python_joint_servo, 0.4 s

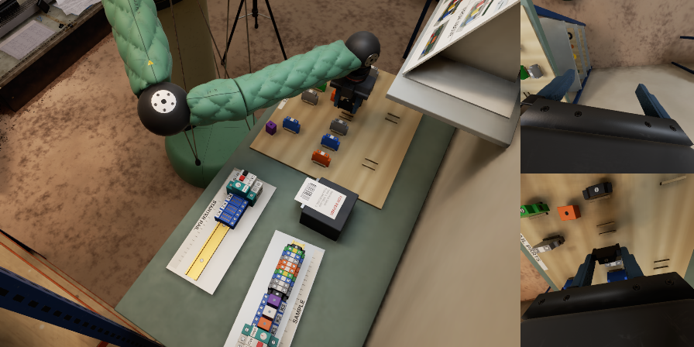R joints 63 24 -82 100 -115 91 -34, 701 55 91, 1 0 -100, 95 33 1, 47. L joints 6 106 -25 129 91 -65 34, 498 548 253, 0 0 -100, 0 100 0, 110. Torso joints 866. Base. Camera 1075 -625 953, -37 34 -86, 67 74 0
right.servo_j([1.104, 0.410, -1.434, 1.754, -2.015, 1.580, -0.594])
right.gripper.move(0.047)
left.servo_j([0.102, 1.850, -0.432, 2.244, 1.592, -1.143, 0.599])
left.gripper.move(0.110)
torso.move(0.866)
base.move(0.000, 0.000, 0.000)

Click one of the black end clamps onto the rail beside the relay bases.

right.servo_j([1.111, 0.571, -1.392, 1.844, -1.972, 1.589, -0.669])
right.gripper.move(0.039)
left.servo_j([0.102, 1.850, -0.433, 2.242, 1.593, -1.142, 0.596])
base.move(0.000, 0.000, 0.001)
